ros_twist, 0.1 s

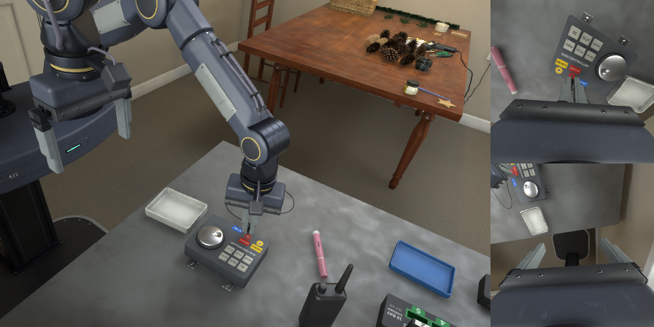R 442 -51 292, 0 0 -100, 0 -100 0, 110. L 627 157 65, 0 1 -100, -91 -42 -1, 5. Camera 844 -297 617, -38 69 -61, 82 56 12

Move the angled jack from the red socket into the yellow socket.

right_twist: {linear: {x: 0.005, y: -0.001, z: -0.002}, angular: {x: 0.00, y: 0.00, z: 0.00}}
right_gripper: {position: 0.110}
left_twist: {linear: {x: 0.056, y: 0.005, z: 0.007}, angular: {x: 0.00, y: 0.00, z: 0.00}}
left_gripper: {position: 0.000}
